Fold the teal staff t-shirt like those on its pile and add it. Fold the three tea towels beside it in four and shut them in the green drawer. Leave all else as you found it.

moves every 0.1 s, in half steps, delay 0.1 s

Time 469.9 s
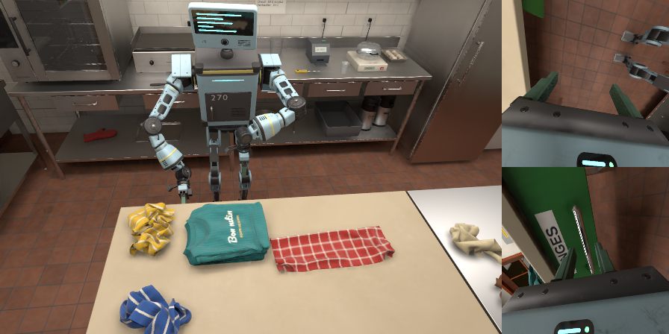C542 R415821516510542410495591542036e372738593 L496778556500600500489500599097e562702590

R500506492
R503506491
R501506490
R501504490
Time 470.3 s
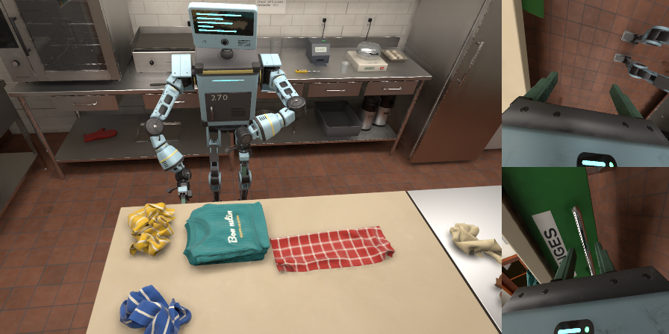C542 R415822514510542410496591542036e374738593 L496778556500600500489500599097e562702590

R501504490
R501504493
hold
hold
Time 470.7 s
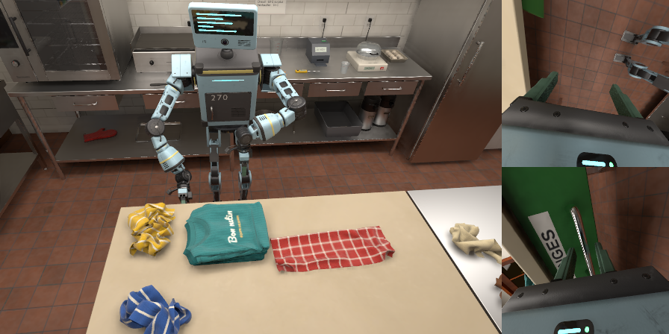C542 R415823512510542410495591542036e375739592 L496778556500600500489500599097e562702590

R500498500500500500464
hold
hold
hold
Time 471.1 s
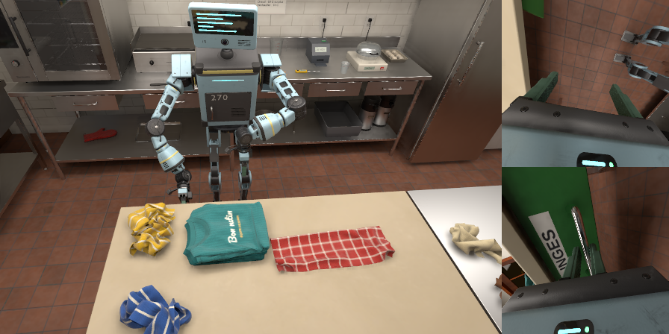C542 R415824512510543410495590542012e375739592 L496778556500600500490500599097e562702590

hold
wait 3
R499496501
R499496510
R498496526
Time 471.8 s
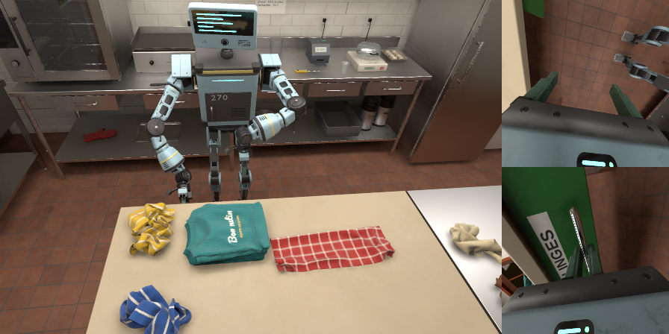C542 R415824512510543410495590542012e375739592 L496778556500600500489500599097e562702590

R495496545
R494496558
R494496558
R494496555499500499500
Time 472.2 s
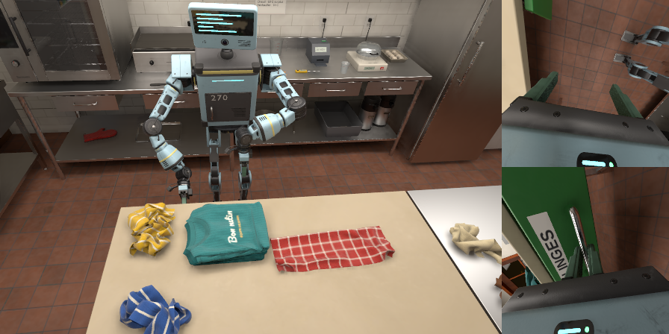C542 R414824520510543410495590542012e372739594 L496778556500600500489500599097e562702590

R494496555
R494496558
R493496560
R494496558
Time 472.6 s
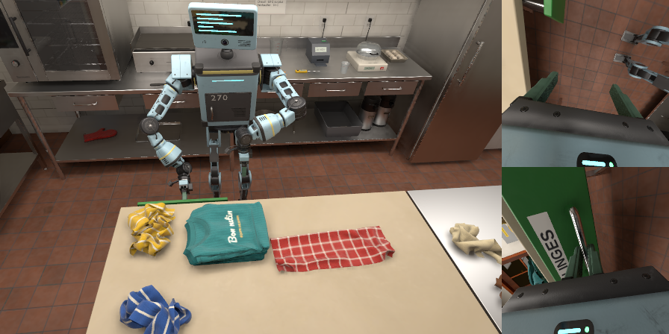C542 R413824530510542410495591542012e367739598 L496778556500600500489500599097e562702590

R494496558
R494496558
R494496558
R493496560
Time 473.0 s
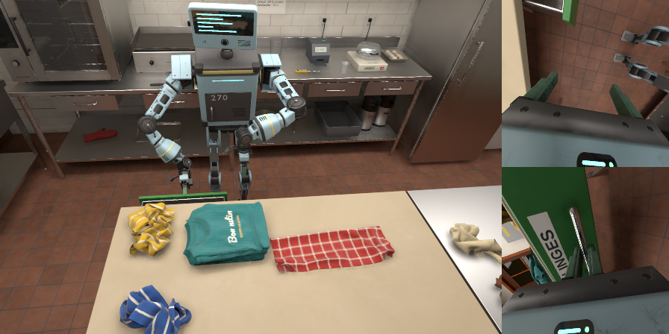C542 R412824540510542410495591542012e363740602 L496778556500600500489500599097e562702590

R494496561
R493496560499500499500
R493496560
R493496560
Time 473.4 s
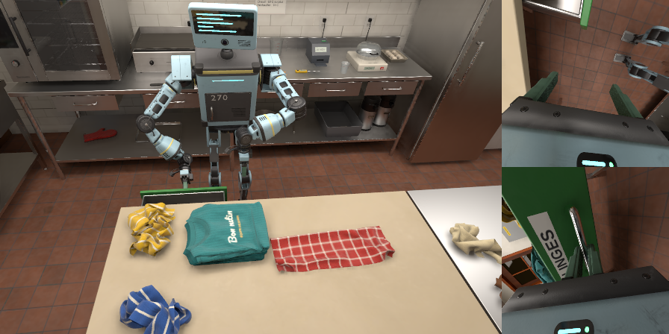C542 R412824550510542410495591542012e359741606 L496778556500600500489500599097e562702590

R493496560
R494496561500500497500
R494494561
R494494555
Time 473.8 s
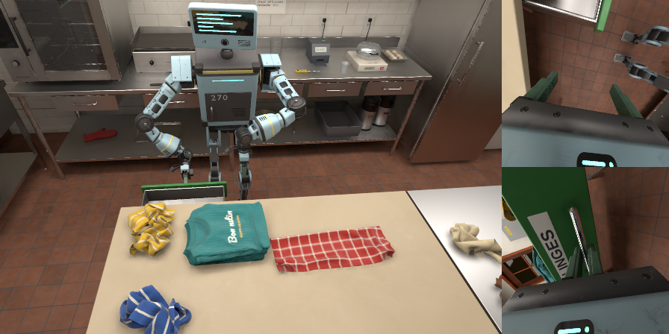C542 R411824561510542410495591541012e356742610 L496778556500600500489500599097e562702590

R495494545
R497494533
R498494523
hold
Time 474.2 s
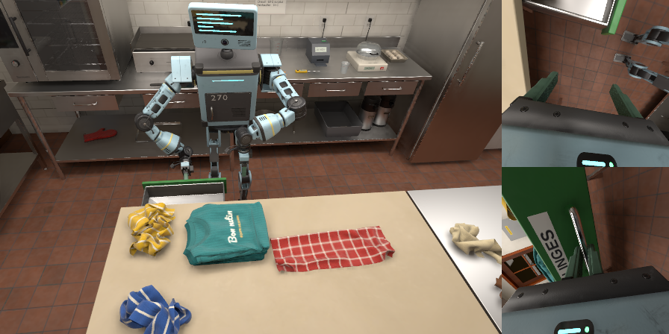C542 R410824567510542410495591542012e355743614 L496778556500600500489500599097e562702590

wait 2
R499494518
R498494523
R498494526
R498496526
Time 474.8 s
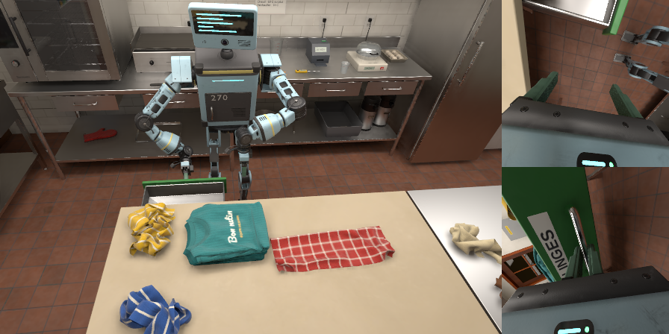C542 R410824568510542410495591542012e354743614 L496778556500600500489500599097e562702590

R498496526
R498496526
R498496526500502497500
R498496526
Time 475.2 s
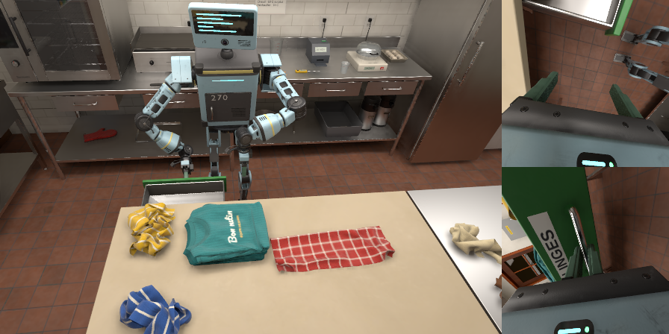C542 R410824570510542410495591541012e354743615 L496778556500600500489500599097e562702590

R498496526
R498496526
R499496527
R499496527
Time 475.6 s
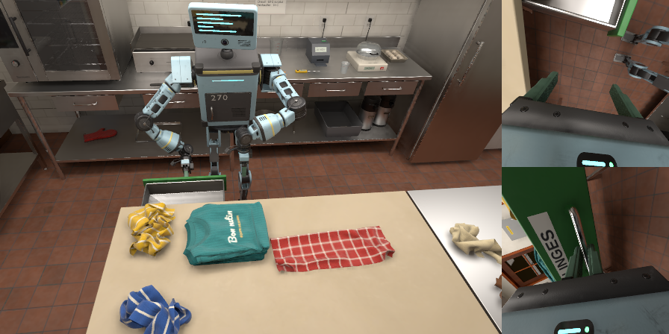C542 R409824573510542410495591541012e354744616 L496778556500600500489500599097e562702590

R499496527
R499496527e497498503
R499496527
R498496526
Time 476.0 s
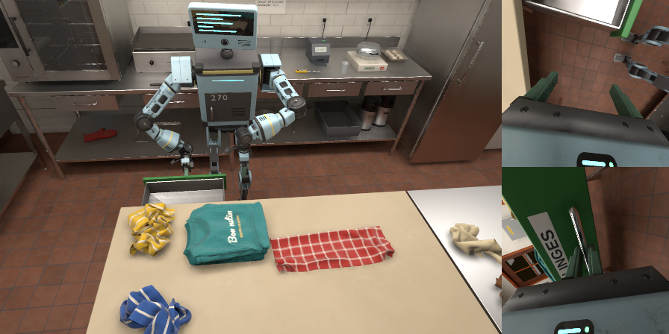C542 R409824575510542410495591541012e354744617 L496778556500600500489500599097e562702590

R498496526
R499496527
R499496527
R499496527
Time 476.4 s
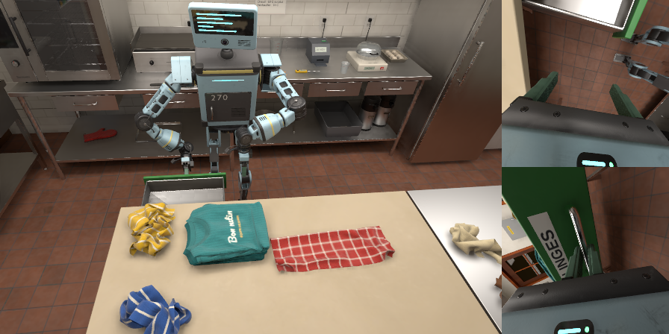C542 R409824578509541410495591541012e353744617 L496778556500600500490500599097e562702590

R498496526
R498496526
R499496527
R499496527
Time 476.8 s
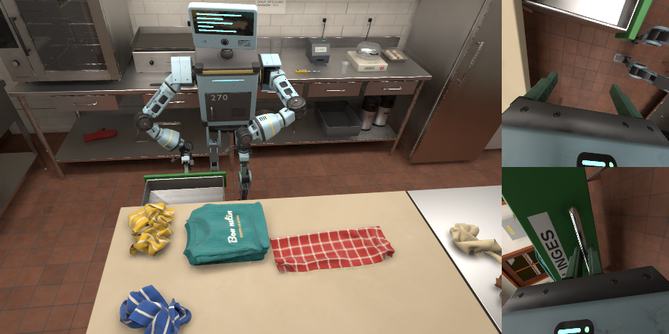C542 R409824580509541409495591541012e353745618 L496778556500600500490500599097e562702590

R499496527
R499496527
R499496527
R499496527
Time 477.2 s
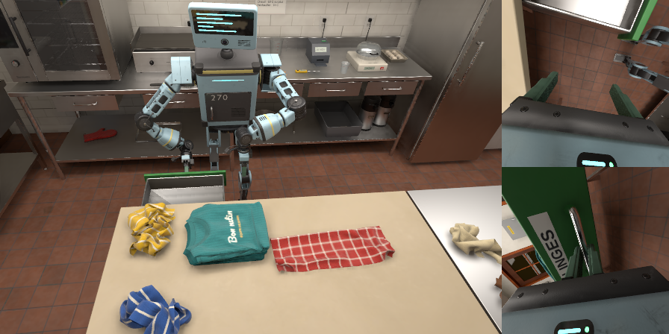C542 R408824583509541409495591541012e353745620 L496778556500600500490500599097e562702590

R499496527
R499496527
R499496527
R499496527
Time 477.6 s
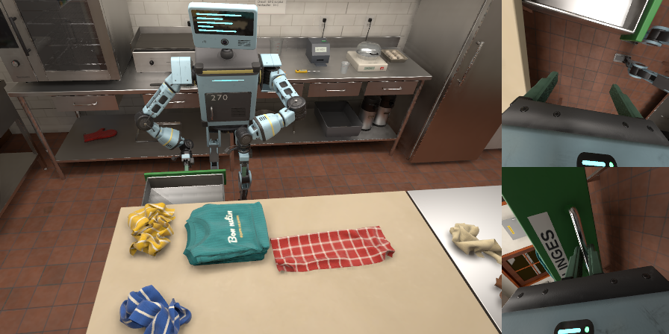C542 R408824585509541409495591541012e352746621 L496778556500600500489500599097e562702590

R499496527
R499496527
R499496527
R499498527
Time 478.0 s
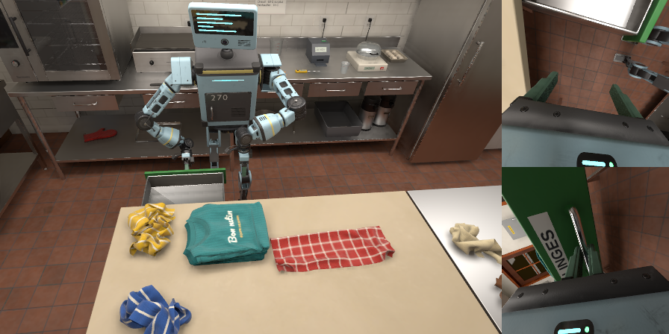C542 R408824587509541409495591541012e352746622 L496778556500600500489500599097e562702590

R499498527e499500501
R499498527
R498498526
R499498527503502497500
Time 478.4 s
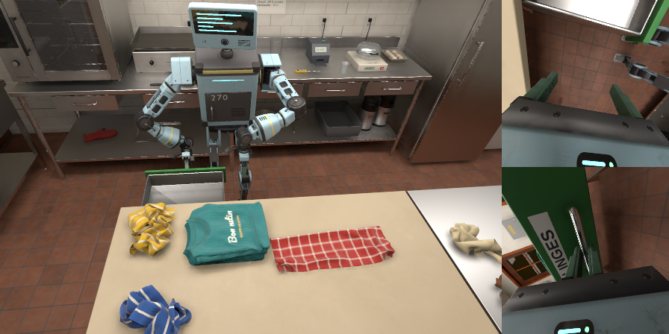C542 R408823590509541409495591541012e352746622 L496778556500600500489500599097e562702590

R499498527
R499498527
R499498527501500496500
R499498527
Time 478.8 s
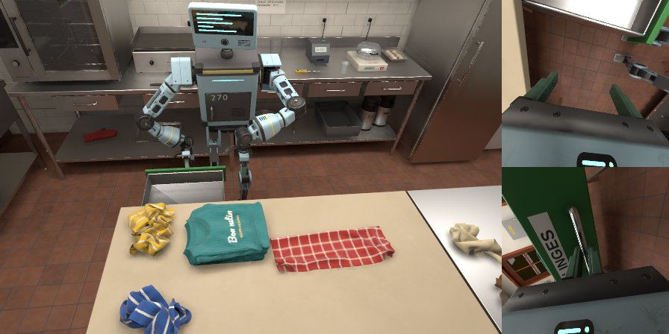C542 R407823592509542410495591541012e352747623 L496778556500600500489500599097e562702590

R499498527
R499498527
R499498527
R499498527
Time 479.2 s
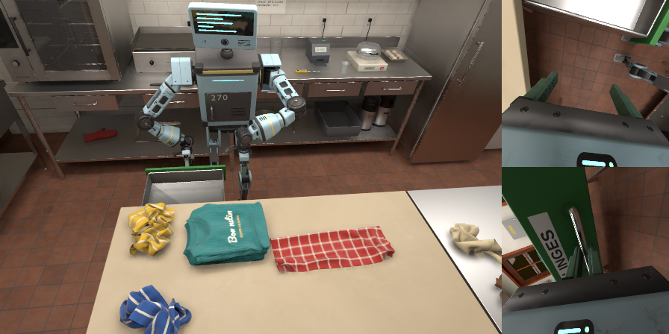C542 R407823595509541409495591541012e352747624 L496778556500600500489500599097e562702590

R498498528
R498498528
R499498527
R499498524
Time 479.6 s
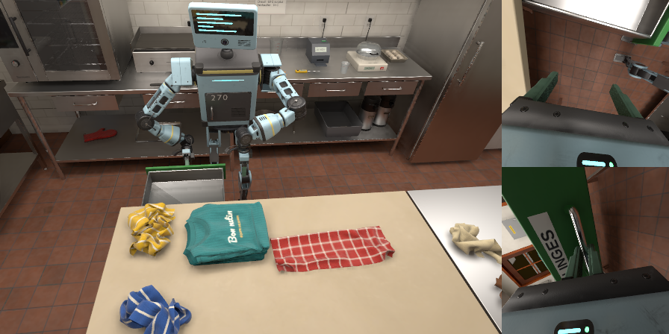C542 R407823597509541409495591541012e352748625 L496778556500600500489500599097e562702590

R499498521
hold
hold
hold
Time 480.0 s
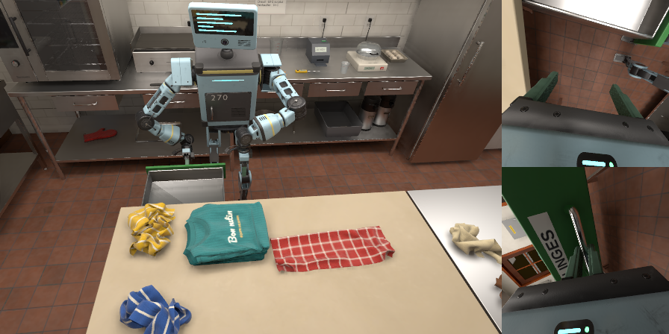C542 R407823599509541409495591541012e352748626 L496778556500600500489500599097e562702590

R501498520
R499498524
R499498527
R499498527
R499498527
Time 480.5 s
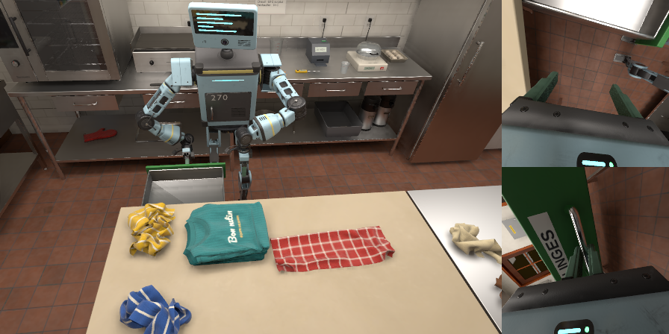C542 R407823600509541409495591541012e352748626 L496778556500600500489500599097e562702590

R501498528504502496500
R499498530
R501498528
R499498533503500494500
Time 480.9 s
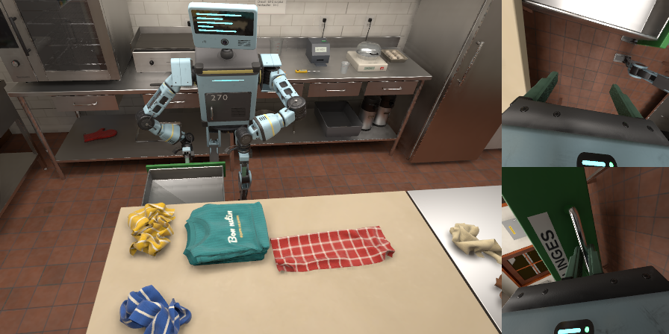C542 R407823602509542410495591541012e352748627 L496778556500600500489500599097e562702590

R498498537e500504506
R501498501501500499500e499498499
R501500501
hold
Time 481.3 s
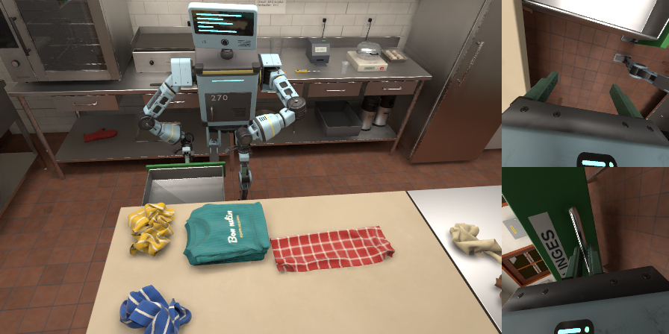C542 R407823602509541409494591541012e352749627 L496779556500600500490500599097e562702590

hold
hold
hold
R503500503503502494528
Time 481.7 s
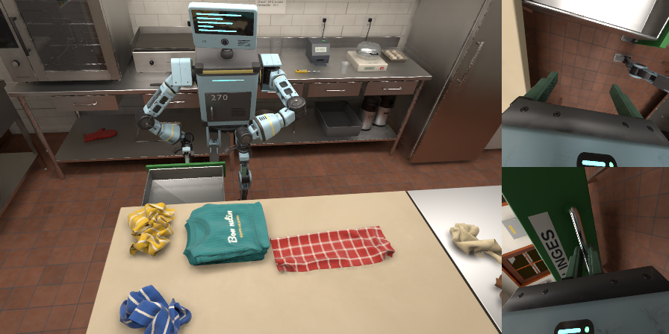C542 R407823602509542410494591541012e352748627 L496778556500600500490500599097e562702590

hold
hold
R500500500501500499500
hold
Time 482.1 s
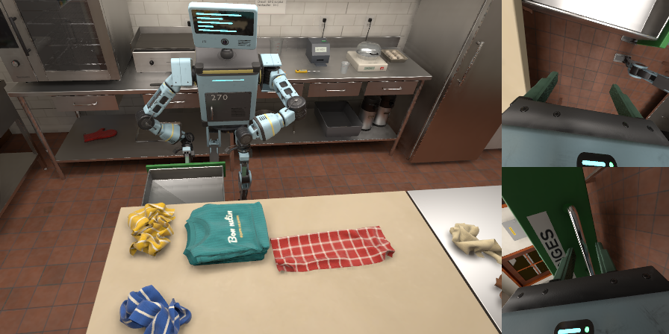C542 R407823602509542410497591542040e352748627 L496778556500600500489500599097e562702590

hold
hold
hold
R495496517 L500498497500496500500
R492486534501500501500 L500498497500492500494
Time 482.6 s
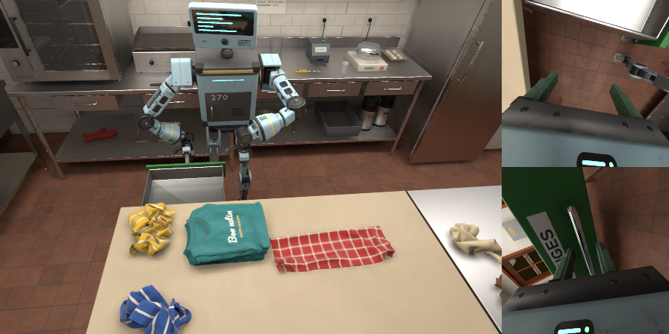C542 R407823603510543410497591542040e351748627 L496778556500600500489500599097e562702590

R491464538 L500498494500486500500
R492442531501498501500 L501498490500480500495
R495426517 L501498490500478500500
R499418501e461458515 L500498492500480500495
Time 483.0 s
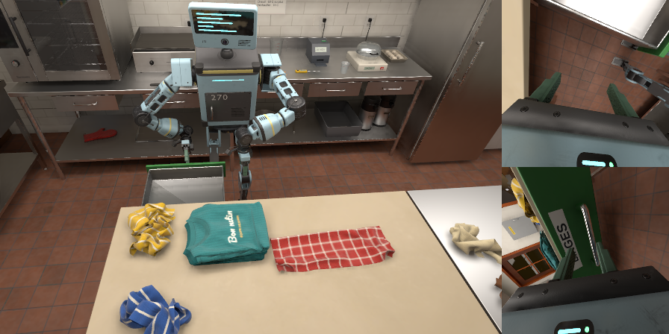C542 R405814610510544411495590544040e347745631 L496778555500600500477500597087e562702590

R503416489500500500500 L501500490500480500500
R504420479504502498500 L501500490500478500495
R510432457507502498500 L503500491500480500500
R518448440508502497500 L503500491500480500496
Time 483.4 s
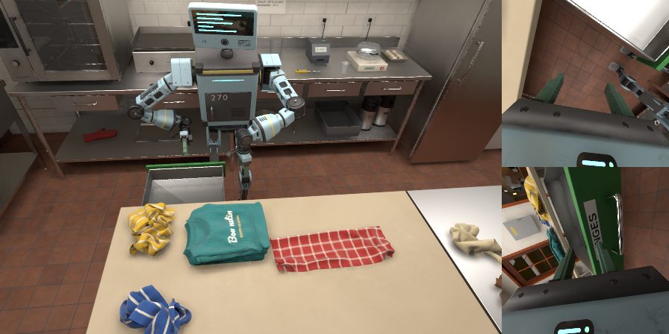C542 R406796607509547412496588547040e339735633 L496778553500600500461500592077e561702589

R522460430513506493500 L501500490500478500500
R525470427517508491500e502478463 L500500489500476500497
R529480426521510490500e510484454 L501500490500476500500
R532486426522512488500e517490453 L501498490500478500500
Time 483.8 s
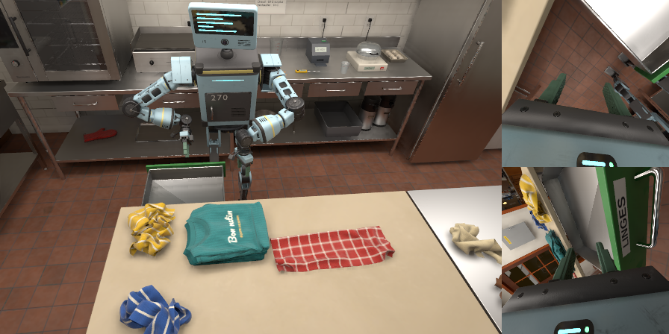C542 R411788592508556417504583556040e337728627 L497778551500600500446500584070e560703589

R535488426522512488500 L501498487500480500500
R536490427524512489500 L501500490500480500495
R536492430524514489500 L501500490500478500500
R539492433524514489500 L501498487500476500496
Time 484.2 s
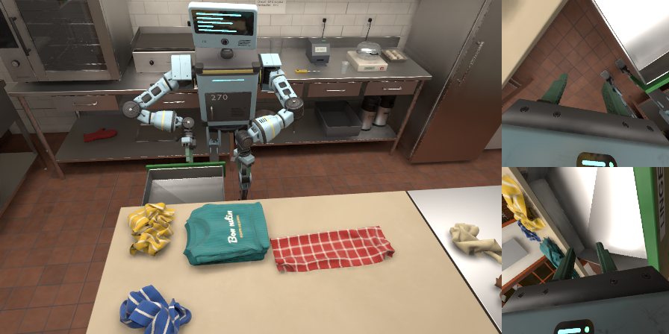C542 R419785575506568427517571568040e342727616 L497777548500600500433500574065e559703589

R540492441527514487500 L501498487500474500500
R538490451528516485500e534488450 L501500487500474500500
R535490472527520487500 L501500490500476500500
R532488489527524489500 L501498490500478500496
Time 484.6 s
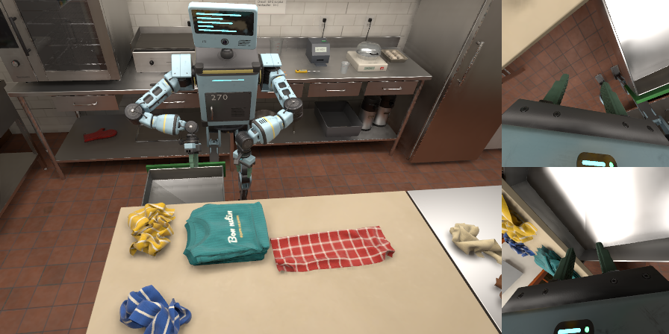C542 R428783562506581441533554577040e349725605 L497777545500600500420500560061e558703589

R534488502525526491500 L501498490499480501500
R540486507524526492500 L501498487499480501500
R547486512524526492500 L503498489500480500500
R551486513522528491500 L501498490500480500496
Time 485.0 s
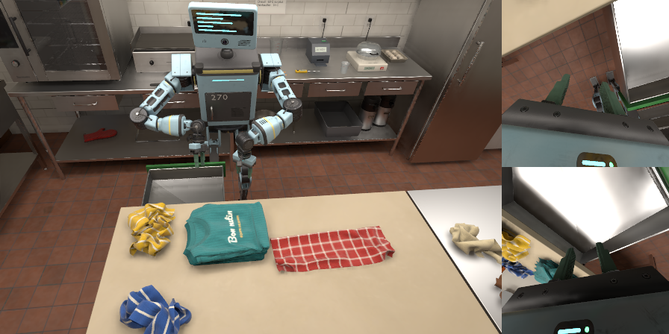C542 R436780563502590457552536577040e358727596 L498777543500600500411500546057e557703588

R557488516522528491500 L501500490500480500500
R560488518524526492500e564512467 L501498490500480500500
R561490520524526492500 L500498492500480500500
R563492518522528491500 L498498493500480500497
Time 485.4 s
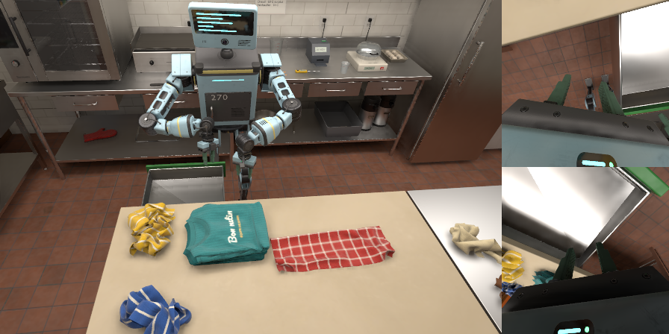C542 R449777566500596473569519569040e372731589 L498776541500600500405500532053e556704588

R564496520521528492500 L497500494500480500500
R563498518518528495500 L497500497500480500500
R564500517514532497500e566510486 L497500497500480500500
R565500515511534497503e566494480 L497500497500480500496
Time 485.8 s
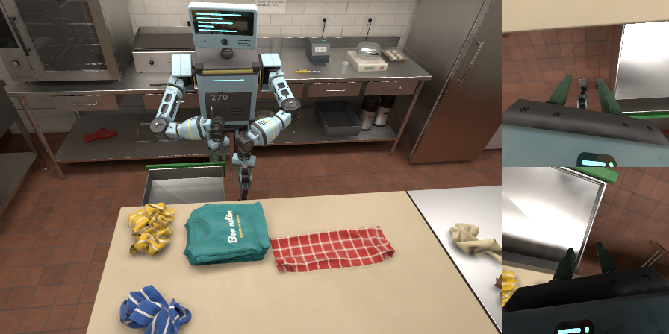C542 R463776570500599488584506554040e386735585 L497776540500600500401500516050e555704588

R568498515508534497500e566488480 L494500497500480500500
R571498518508534497500e569484483 L494500497500480500500
R573500519510534498500e572492491 L494500497500478500500
R571500518510534498500e572504502 L494500497500480500500
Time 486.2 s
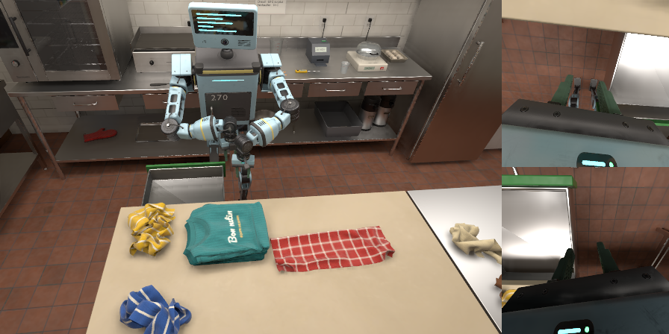C542 R479776574499600495595502530043e402733581 L496776539500600500400500501046e554704587

R560502515508528497500e558508506 L494500500500484500500
R544500512504520498500e541496500 L496498499500488500500
R524498506501510499500e521492498
Re504496498 L499500499
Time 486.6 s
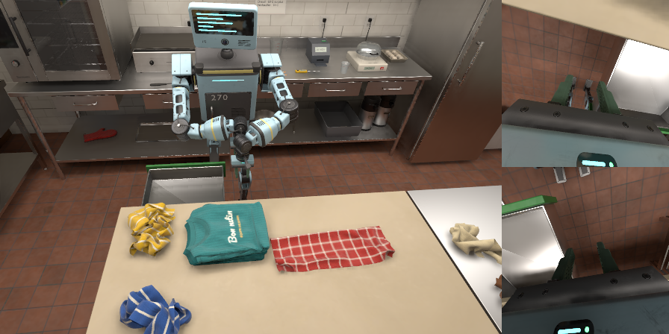C542 R491776577500600500599501511043e415733581 L495776539500600500401500489046e553704587

hold
hold
hold
hold
hold
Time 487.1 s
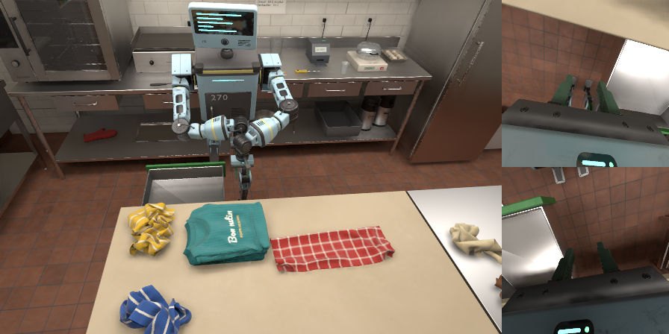C542 R491776577500600500599500511043e416732581 L495776539500600500401500489046e552704587

L503498500
hold
L500500500
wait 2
B501501500
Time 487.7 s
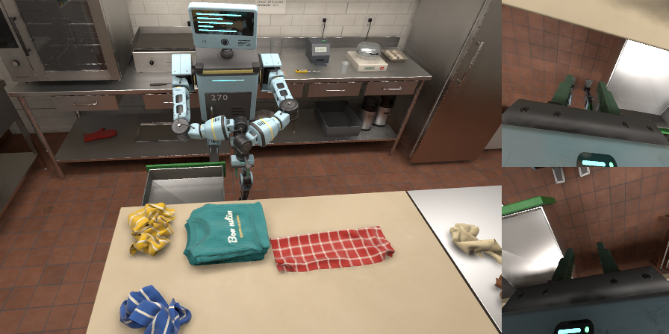C542 R491776577500600500599500511043e416732581 L495776539500600500401500489046e553704587

B503504500
B505509500
R501502499 B508515500
B511520500
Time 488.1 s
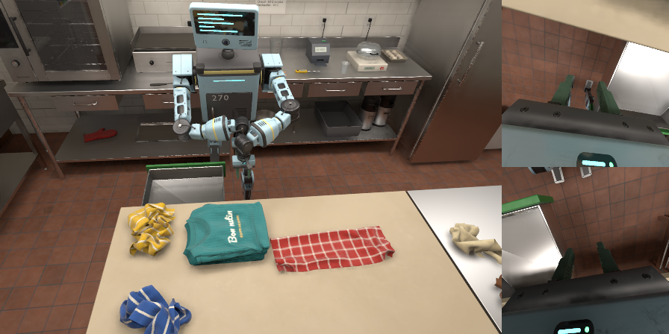C542 R493776575500600500599500511043e418732580 L498776538500600500401500490046e555704586

B513523500
B515527500
B517530500
B519532500
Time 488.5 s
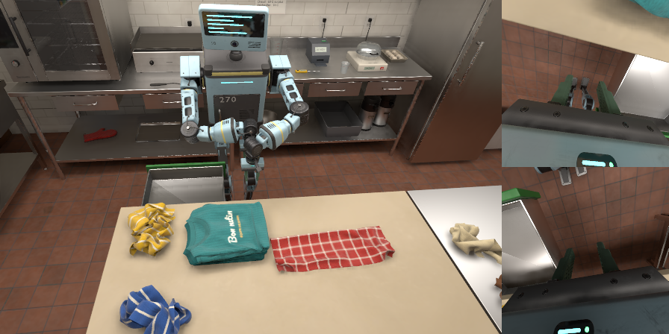C542 R505776570500600500599500511043e428733576 L509776533500600500401500489046e565704582

B519534500
B520536500
B520536500
B521536500
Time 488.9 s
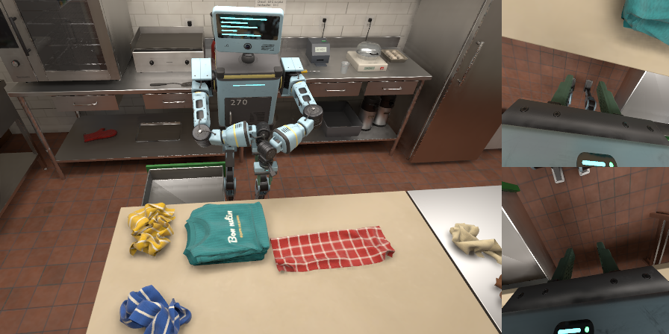C542 R521776563500600500599500511043e444733569 L526776526500600500401500489046e581704575

L500500500 B520535500
B519534500
B518532500
B516528500
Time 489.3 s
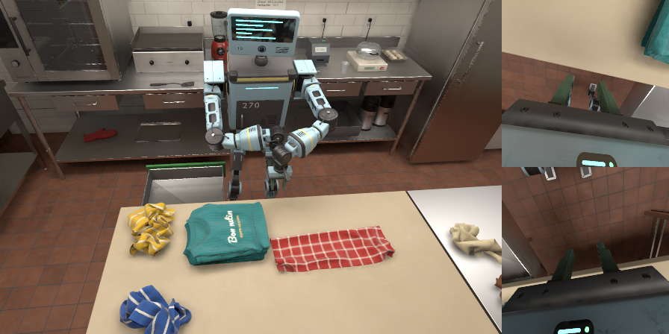C542 R538776556500600500599500511043e461733561 L542776518500600501401500489046e598704568

B514525500
B512521500
B509517500
B507512500
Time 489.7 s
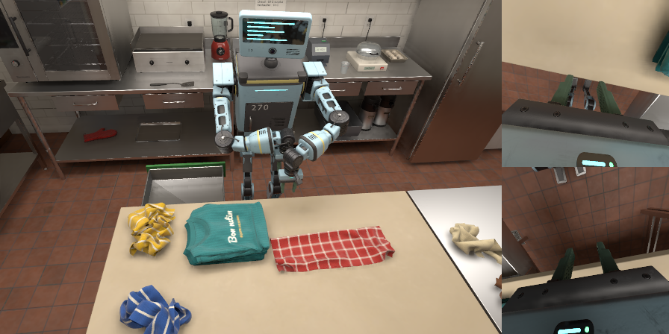C542 R549776551500600500599500511043e473733556 L554776514500600501401500489046e610704562

B505508500
hold
B505502500
B513505500
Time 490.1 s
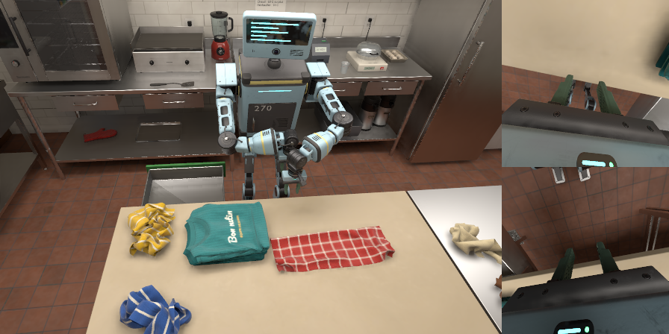C542 R552776550500600500599500511043e477733554 L557776512500600501401500489046e614704561

B522509500
B532512500
B540515501
B547518501
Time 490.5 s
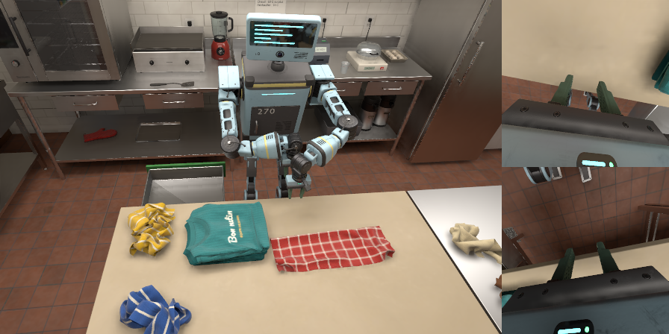C542 R557776540500600499599500511043e481733546 L562776502500600500401500489046e618704552

B553520500
B557522500
B560523500
B562524500
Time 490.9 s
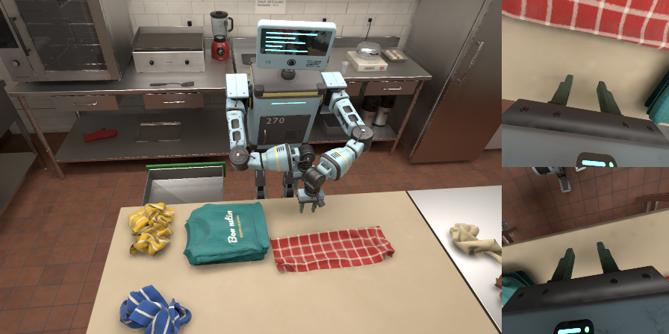C542 R569776516500600500599500511043e492733524 L574776479500600500401500489046e629704530

B563524500
B561523501
B558522501
B554521500
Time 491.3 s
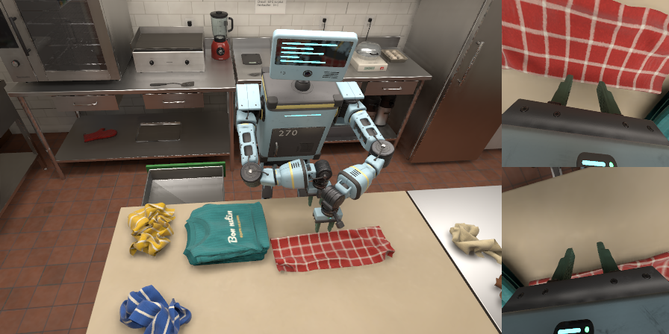C542 R583776490500600500599500511043e506733497 L588776452500600501401500489046e643704504

B549519500
B543517500
B536514500
B528510500
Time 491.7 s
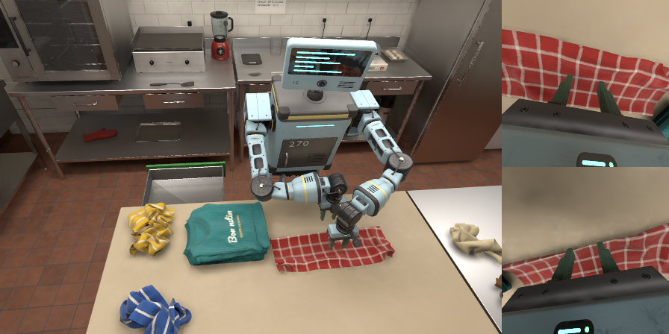C542 R593776470500600500599500511043e517733476 L598776432500600501401500489046e654704483

B518507500
B508504500
hold
hold
